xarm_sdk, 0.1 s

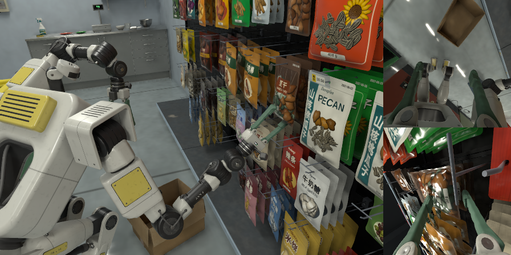R 619 -758 895, 53 -54 65, 45 -46 -76, 80. L 464 -65 822, -13 0 -99, 0 -100 0, 124. Camera -396 -939 1334, 78 45 -43, 47 -88 -6
right.set_servo_cartesian([619.5, -757.6, 895.0, -49.6, 0.0, -135.5])
right.set_gripper_position(550)
left.set_servo_cartesian([464.0, -64.8, 821.7, -180.0, 7.2, 0.1])
left.set_gripper_position(850)

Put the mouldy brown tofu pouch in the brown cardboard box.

right.set_servo_cartesian([622.9, -760.4, 902.5, -46.6, 0.3, -135.5])
left.set_servo_cartesian([464.2, -65.0, 821.5, -180.0, 7.2, 0.1])
